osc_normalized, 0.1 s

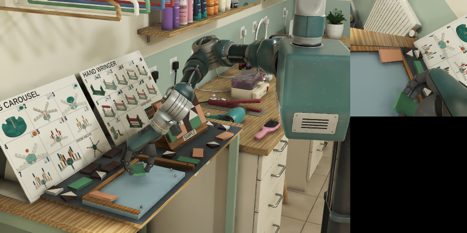R 489 -75 954, 4 -9 -99, 96 29 1, 32, tips 14 26 124, 23 73 125, 6 72 126, -10 43 56, -22 42 51. Base. Camera 245 1249 1609, 10 -93 -34, -99 -11 1

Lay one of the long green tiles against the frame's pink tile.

[-0.008, 0.057, 0.002, -0.002, -0.006, 0.116, 0.65, 0.000, 0.000, 0.000, 0.000, 0.000, 0.000, 0.000, 0.000, 0.000, 0.000, 0.000, 0.000, 0.000, 0.000, 0.000, 0.000, 0.000, 0.000]
